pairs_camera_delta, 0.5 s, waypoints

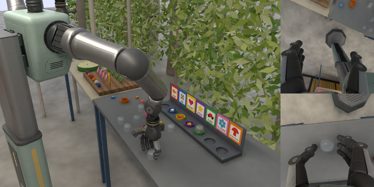R 52 262 1182, -1 89 45, -44 -41 80, 55, tips 0 -37 145, 23 34 147, 0 35 147, -23 35 147. L -439 -347 1503, 2 91 42, 69 29 -67, 126, tips 0 76 145, 23 -74 147, 0 -74 147, -23 -74 147. Base. Camera 780, -2 -90 -43

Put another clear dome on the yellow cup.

R: position x=+1 y=+5 z=+2 rotation rx=+0.1 ry=+0.0 rz=-0.1 grip=-31 thumb thumb_x=+0 thumb_y=+11 thumb_z=-1 index index_x=+0 index_y=-10 index_z=-1 middle middle_x=+0 middle_y=-8 middle_z=-1 ring ring_x=+0 ring_y=-8 ring_z=-1 | L: position x=+0 y=+0 z=+0 | base forward=+0 left=+0 turn_left=+0.0
